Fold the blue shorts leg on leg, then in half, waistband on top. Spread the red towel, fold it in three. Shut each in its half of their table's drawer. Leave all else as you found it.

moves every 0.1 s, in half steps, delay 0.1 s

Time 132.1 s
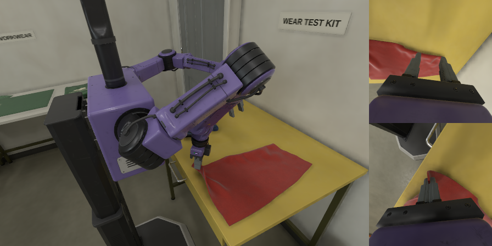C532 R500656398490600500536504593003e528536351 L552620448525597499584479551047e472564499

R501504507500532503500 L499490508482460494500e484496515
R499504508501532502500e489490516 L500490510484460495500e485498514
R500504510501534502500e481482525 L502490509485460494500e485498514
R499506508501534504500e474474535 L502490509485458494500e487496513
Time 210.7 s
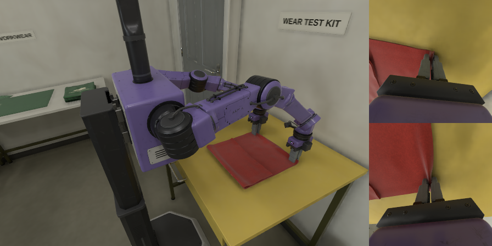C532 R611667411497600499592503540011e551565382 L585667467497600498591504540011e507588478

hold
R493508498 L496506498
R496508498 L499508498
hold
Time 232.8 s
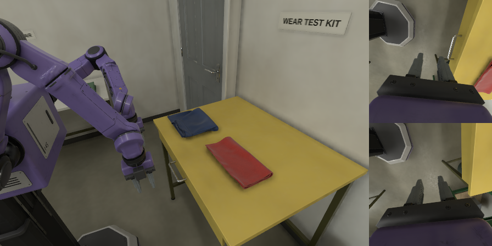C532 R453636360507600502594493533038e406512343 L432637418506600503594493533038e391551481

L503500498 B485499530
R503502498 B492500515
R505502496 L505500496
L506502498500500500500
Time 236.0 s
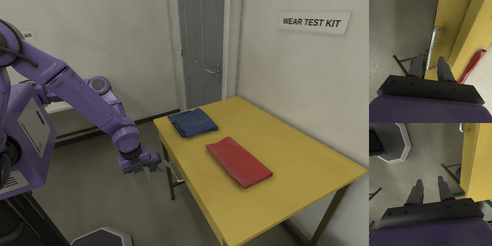C532 R449637366507600503591493540038e402512347 L462678419561575527568433530038e394579455

hold
hold
L504506502
L510512503
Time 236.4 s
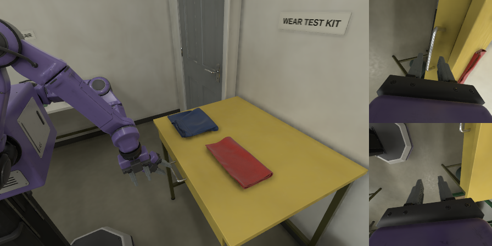C532 R449637366507600503591493540038e402512347 L462678419561574527568433530038e394580455

L515520506
L519526508
L521528511
L524530512
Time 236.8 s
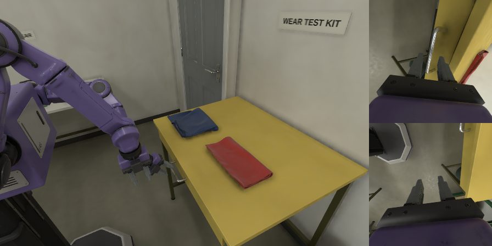C532 R449637366507600503591493540038e402512347 L465682420561574527568433530038e394582454

L524530512
L524530512498500501500
L520526510
L516518508
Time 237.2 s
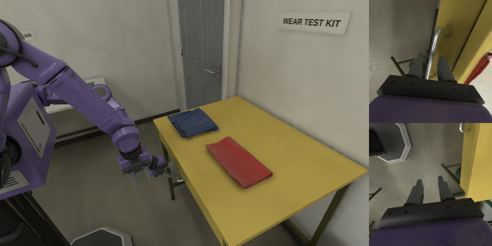C532 R449637366507600503591493540038e402512347 L469687422561575527568433530038e394587451

hold
L504504502
hold
L500500500500500500462
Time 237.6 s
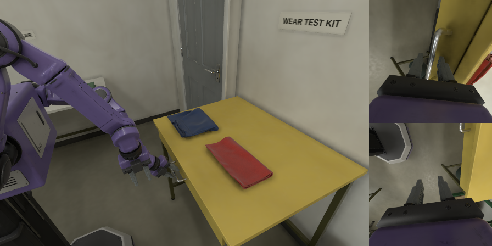C532 R449637366507600503591493540038e402512347 L471689423561575526568434530038e394589450

hold
hold
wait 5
L496502498
L493502498
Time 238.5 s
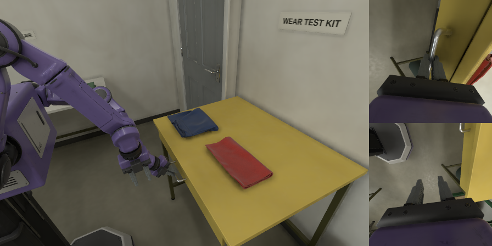C532 R449637366507600503591493540038e402512347 L471689423561575527568434530012e394589450

L488502494
L484502492
L480502490
L476502488
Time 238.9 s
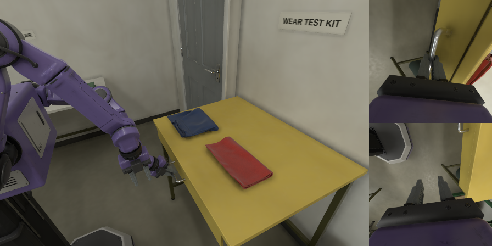C532 R449637366507600503591493540038e402512347 L470689422561575527568433530012e394589450

L469502486
L465502484
L461502482
L458502482
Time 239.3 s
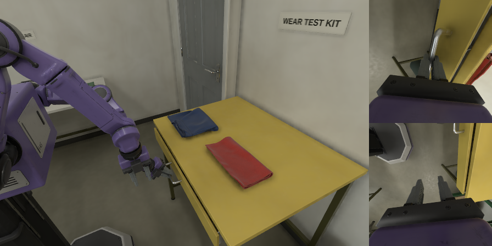C532 R449637366507600503591493540038e402512347 L464689420561574527568433530012e394588451

L456502479
L454502480
L454502480
L453502478
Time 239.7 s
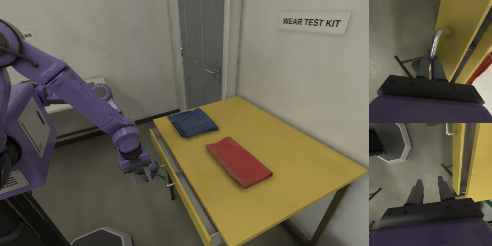C532 R449637366507600503591493540038e402512347 L457689417561574527568433530012e394586451

L453502478
L453502478
L453502478
L451502480
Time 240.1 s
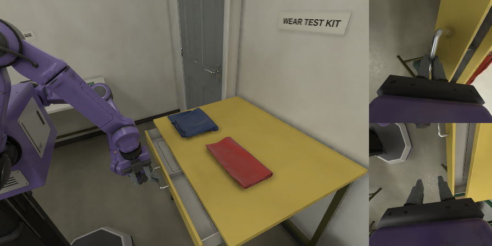C532 R449637366507600503591493540038e402512347 L449689414561574527568433530012e395586451

L450502478
L450502478
L453502478
L453502478
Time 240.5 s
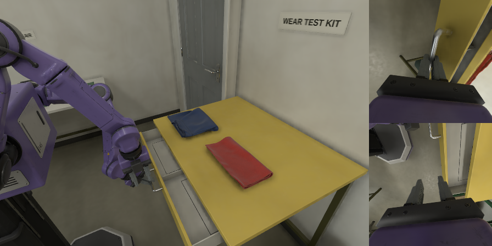C532 R449637366507600503591493540038e402512347 L441689410561574527568433530012e395585450

L453502478
L450502478
L450502478
L451502480
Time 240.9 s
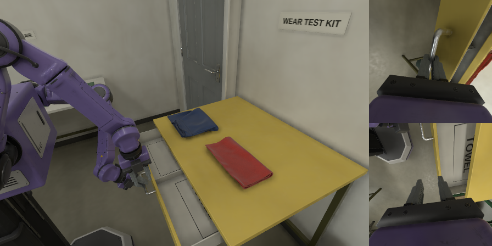C532 R449637366507600503591493540038e402512347 L434689407561574527568433530012e395586448

L447502478
L441502473
L442502474
L454502480
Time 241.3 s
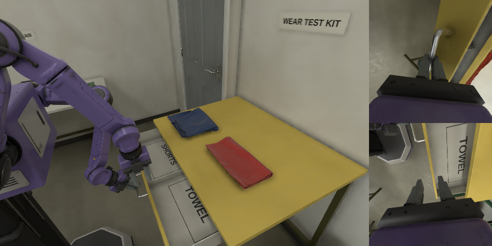C532 R449637366507600503591493540038e402512347 L425689403561574527568433530012e395587446

L473502488
hold
hold
hold
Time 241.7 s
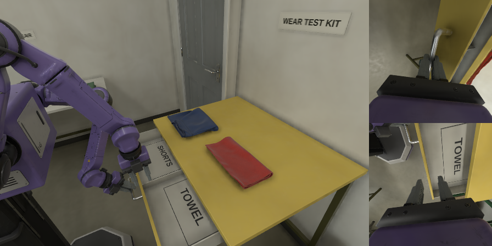C532 R449637366507600503591493540038e402512347 L421689401561574527568433530012e395588444

hold
L496502498
L493502498
L488502494
L485502494
L484502492
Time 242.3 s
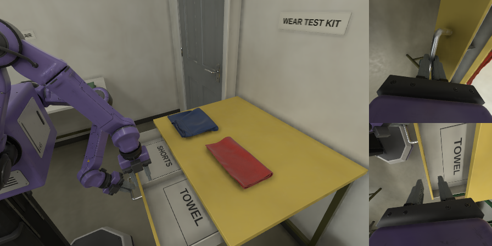C532 R449637366507600503591493540038e402512347 L420689401561574527568433530012e395588444

L484502492
L484502492
L484502492
L484502492
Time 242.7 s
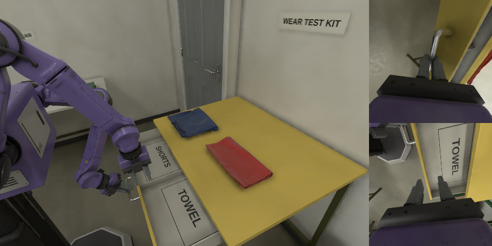C532 R449637366507600503591493540038e402512347 L417689400561574527568433530012e395588443

L484502492
L484502492
L484502492
L484502492
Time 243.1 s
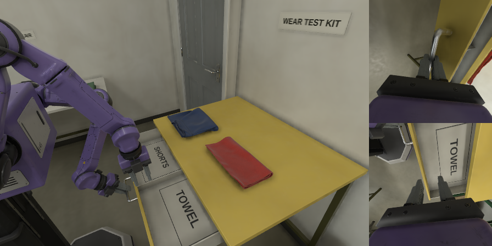C532 R449637366507600503591493540038e402512347 L415689399561574527568433530012e395589442

L484502492
L485502494
L485502494
L484502492
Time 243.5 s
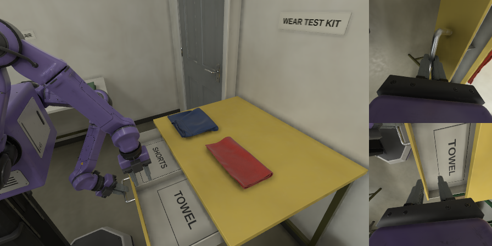C532 R449637366507600503591493540038e402512347 L413689398561574527568433530012e395589441

L484502492
L484502492
L484502492
L484502492
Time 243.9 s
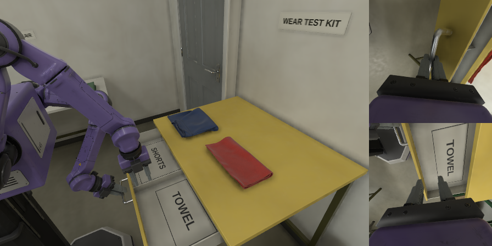C532 R449637366507600503591493540038e402512347 L411689397561574527568433530012e395590440

L484502492
L484502492
L484502492
L484502492
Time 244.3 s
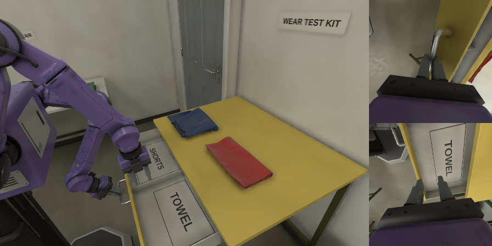C532 R449637366507600503591493540038e402512347 L408689396561574527568433530012e395590438

L484502492
L484502492
L484502492
L484502492
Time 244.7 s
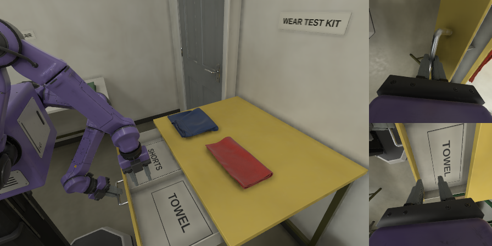C532 R449637366507600503591493540038e402512347 L406689395561574527568433530012e395591437

L484502492
L484502492
L484502492
L484502492
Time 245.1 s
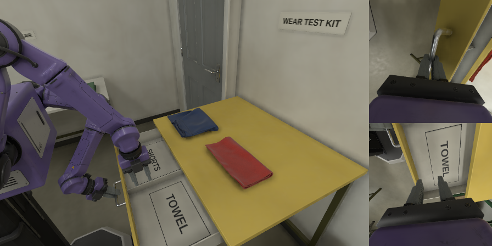C532 R449637366507600503591493540038e402512347 L404689394561574527568433530012e395592436

L484502492
L484502492
L484502492
L484502492
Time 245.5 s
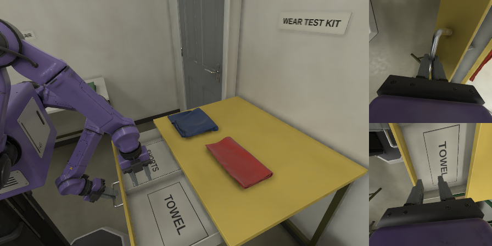C532 R449637366507600503591493540038e402512347 L401689393561574527568433530012e395592434

L484502492
L484502492
L484502492
L485502494
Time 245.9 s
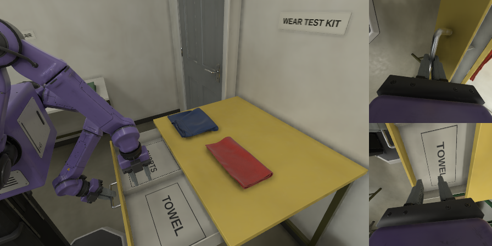C532 R449637366507600503591493540038e402512347 L399689392561574527568433530012e395593433

L485502494
L485502494
L484502492
L484502492
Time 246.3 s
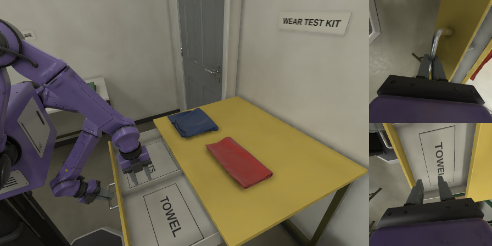C532 R449637366507600503591493540038e402512347 L397689391561574527568433530012e394593432

L484502492e496512495
L484502492
L484502492e496516501
L484502492
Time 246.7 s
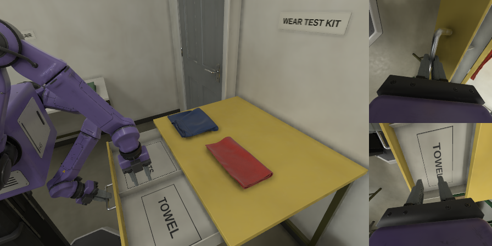C532 R449637366507600503591493540038e402512347 L394689390561574527568433530012e394595431

L484502492e494516502
L484502492
L484502492e494516502
L485502494
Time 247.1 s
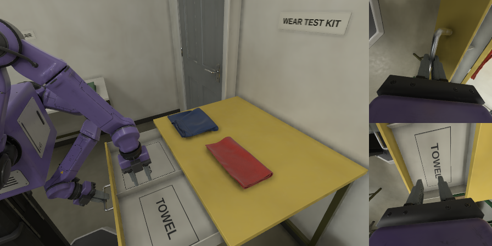C532 R449637366507600503591493540038e402512347 L392689389561574527568433530012e393597431

L484502492e495516504
L485502494
L484502492e494516502
L485502494
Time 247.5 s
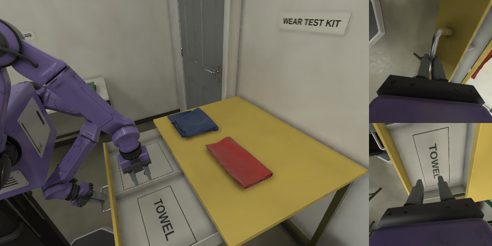C532 R449637366507600503591493540038e402512347 L390689388561574527568433530012e393599431

L484502492e494516502
L484502492
L484502492e494516502
L484502492
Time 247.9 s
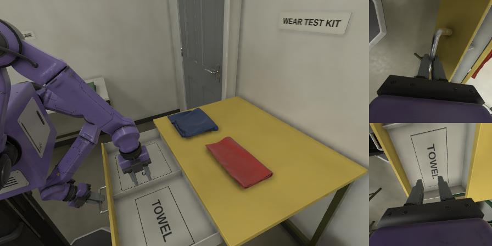C532 R449637366507600503591493540038e402512347 L388689387561574527568433530012e392601431

L484502492
L485502494e493514498
L485502494
L481502492e492518499
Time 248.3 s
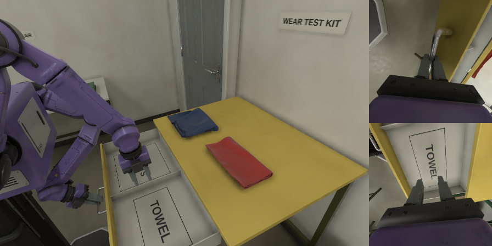C532 R449637366507600503591493540038e402512347 L386689386561574527568433530012e391603430

L474502490
L497500500500500500500
hold
hold
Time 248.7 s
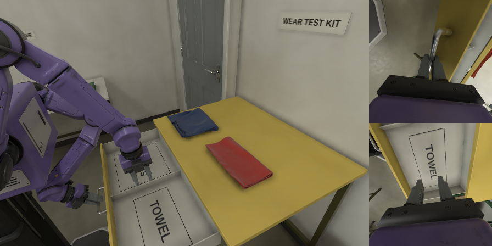C532 R449637366506600503591493540038e402512347 L386689386562574527567432530012e391605431

hold
hold
L500500500
hold
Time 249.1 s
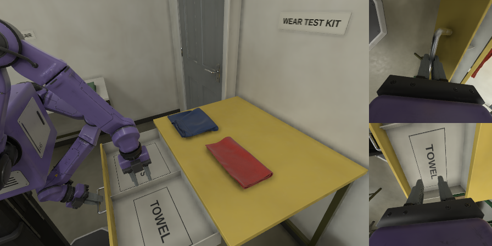C532 R449637366507600503591493540038e402512347 L386689386562574527567432530012e391604431

hold
hold
L501500502500500500526
hold
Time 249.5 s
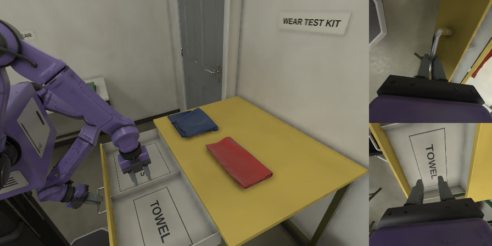C532 R449637366507600503591493540038e402512347 L386689386562574527567433530016e391604431

hold
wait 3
L499498498
R500500500500494500500 L488492494e493514508
R500500500500486500500 L477482490e487528515
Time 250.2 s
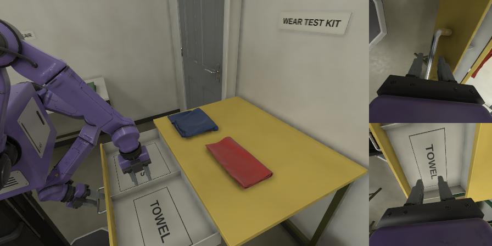C532 R449637366507600503591493540038e402512347 L386689386562574527567433530038e391604431

R500500500497474500500 L470472488e483536524
R500500500497466500504 L473468488498502501500e483536531
R500500500497460500500 L484472489488506501500e484528545
R503500498497460500500 L494480492480512503500e490514559
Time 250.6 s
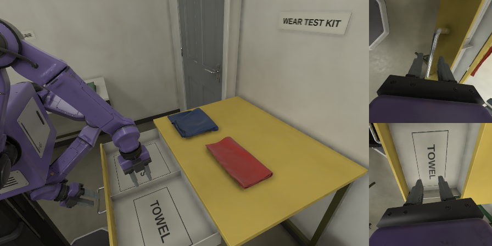C532 R449637366506600503584493554042e403512346 L382684384561575526568433530038e388609434

R505500494497460500500 L502488493474516505500e499492561
R507502489497460500500 L504490492471518505500
R507502487499458498500 L505490494471518505500
R509502485499458498500 L505490494471518505500
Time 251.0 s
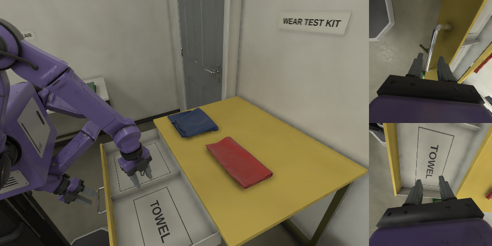C532 R450637365506600503571494570042e405512343 L382682383561578512572439533038e388609444

R509502485497460500500 L505488494471520505500
R509502485497460500504 L505488494472518506500
R510502487496460498500 L505486496476514511500
R509504488498460497500 L503486498481510515500
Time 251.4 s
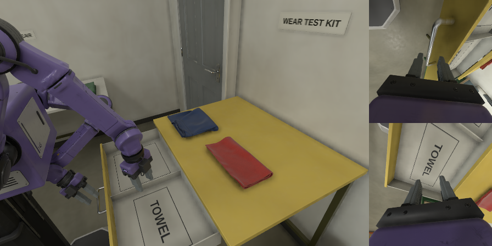C532 R451637363506600503549495587046e408512339 L383680382558581489578448535038e391600451

R510504487497460500500 L502486499484506518500
R510502487497460500500 L501486502486502521500
R510502487497460500500 L502486503487500523500
R510502487499462498503 L504486505489500521500
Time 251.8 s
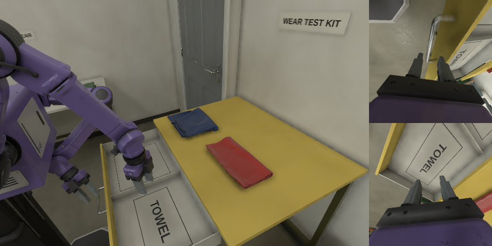C532 R453638361506600503530496595046e411513335 L383678381550584480583459536038e392592457

R507502492499472498500 L502490503e508450504
R505500496499486498496 L501494502e519440472
Le526432442
R499500498500498500500 L500500500498500501500e524430433
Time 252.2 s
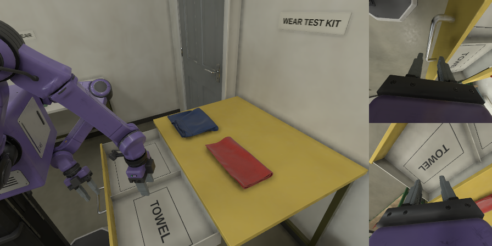C532 R454638359506600503512496599044e412513332 L383676382542587476587469538038e393583458

R502502496500490500500 L501496502498500507500e515426448
R507504492498476501500 L504490505494500515500e501442492
R513502490497466500500 L505484506490500520500
R514504489497460500503 L506482508489500521500
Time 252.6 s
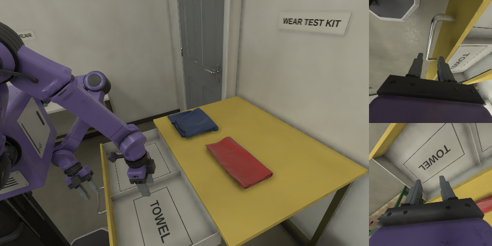C532 R455638358506600503504497600045e413514331 L384675382538589474588474539038e396572450

R515504491498460497500 L508484507489502521500
R515504491498458497500 L509482505490502520504
R517504492498460497500 L511484504496500518500
R516504495496460498500 L512486506504500515500
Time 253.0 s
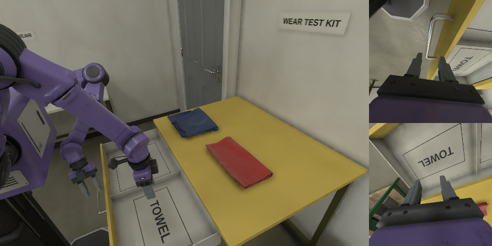C532 R458639357507600503479499598048e416515327 L385672384527591468591487540042e393565457

R518504496498460497500 L513490507511500514500
R522506498498460497503e519516475 L515490509514500512500
R527506499498458497500 L516490511514498512500
R530506499498460497500 L517490512514498512500
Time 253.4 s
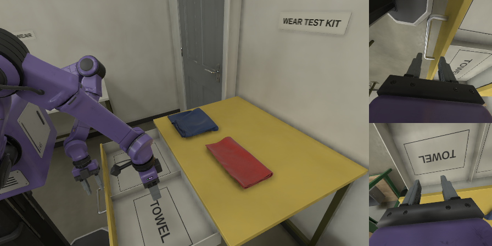C532 R461640356508600503457501590051e418517324 L387670385519594473592492539042e393556453

R532506503498460497500 L521490514516498511500
R534508504498460497503 L524490514516500511505e487448447
R535508506496460495500 L527490515516500511500e487456454
R536508505496460495500 L525488513514500512500e487464464
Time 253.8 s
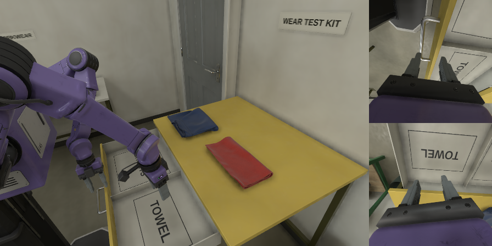C532 R467641356508600503436503577054e422520320 L391668387513597482592495540047e391546444

R536508505498460497500 L528488514514498512500e492478483
R538508506498458497500 L531488514514498512500e497498510
R538508506499460496500 L534488517514498512500e501510524
R536508507498460497503 L535488519514500512500e504514528
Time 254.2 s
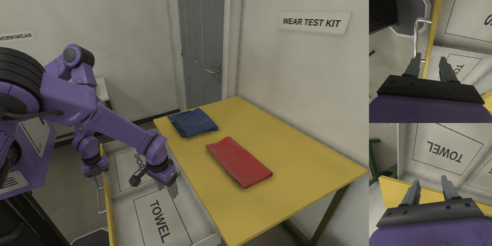C532 R472642357509599504421505562054e427525317 L395667389508599490592497540047e389542441

R535508509498460497500 L536488520514500512500
R533508507498460497500 L540486519513500510505
R536510507496460495500 L553484522511500504500
R538510506496460495500 L565482525507500499503
